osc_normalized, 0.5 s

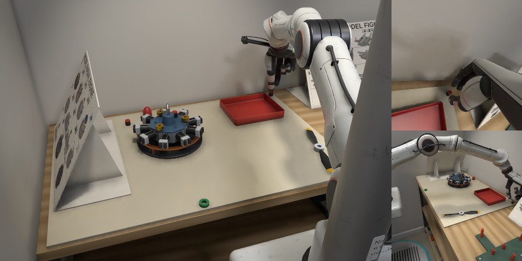R 891 -279 67, 2 -3 -100, 80 -60 3, 26, tips 22 43 177, 34 90 178, 9 90 178, -14 57 94, -31 55 85. Base. Camera -248 370 628, 82 -24 -52, -29 -96 -2

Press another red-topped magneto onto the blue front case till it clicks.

[0.022, 0.015, -0.188, 0.000, 0.000, 0.000, 0.61, 0.000, 0.000, 0.000, 0.000, 0.000, 0.000, 0.000, 0.000, 0.000, 0.000, 0.000, 0.000, 0.000, 0.000, 0.000, 0.000, 0.000, 0.000]
